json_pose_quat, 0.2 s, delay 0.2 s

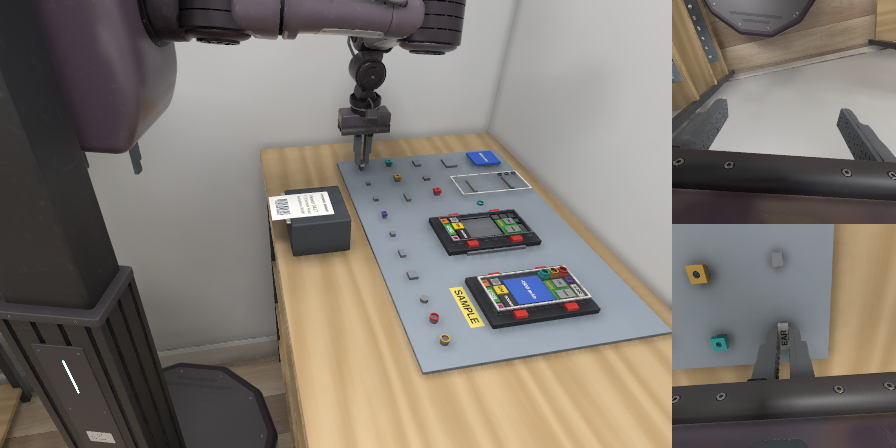R 411 -423 37, 0 0 -100, -28 96 0, 9. L 282 122 51, 0 0 -100, 0 100 0, 110. Base. Camera -590 -437 588, 80 6 -60, 9 -100 2
{"right": {"position": [0.411, -0.423, 0.037], "rotation": [0.002, 0.144, -0.990, 0.000], "gripper": 0.009}, "left": {"position": [0.282, 0.122, 0.051], "rotation": [0.001, 0.000, -1.000, -0.001], "gripper": 0.110}, "base": [0.000, 0.000, 0.000]}

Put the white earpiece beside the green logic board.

{"right": {"position": [0.376, -0.475, 0.056], "rotation": [0.001, 0.143, -0.990, 0.000], "gripper": 0.007}, "left": {"position": [0.281, 0.122, 0.051], "rotation": [0.001, 0.000, -1.000, 0.000]}}
